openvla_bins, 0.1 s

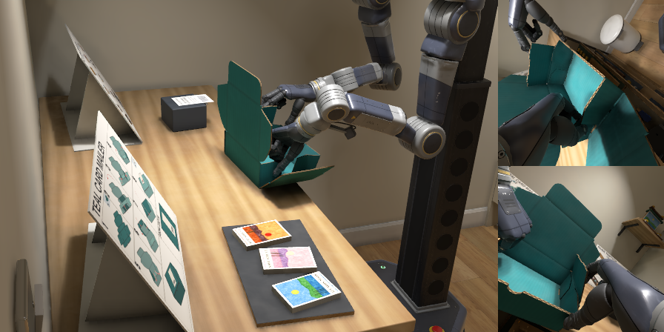R 68 -131 1724, -61 77 16, -73 -48 -48, 81, tips 15 -3 125, 22 103 125, 6 83 126, -10 40 66, -21 39 59. L 67 12 1543, -46 88 8, 38 28 -88, 0, tips 16 -43 123, 16 -55 126, 6 -45 63, -10 -43 56, -22 -41 51. Base. Camera 1544, 3 -90 -43

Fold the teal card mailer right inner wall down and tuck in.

128 129 127 133 121 123 96 129 137 126 128 123 129 128 124 127 128 128 128 129 127 127 128 128 128 128 128 128 0 128 128 128 128 128 128 128 128 128 128 128 128 128 128 128 128 128 128
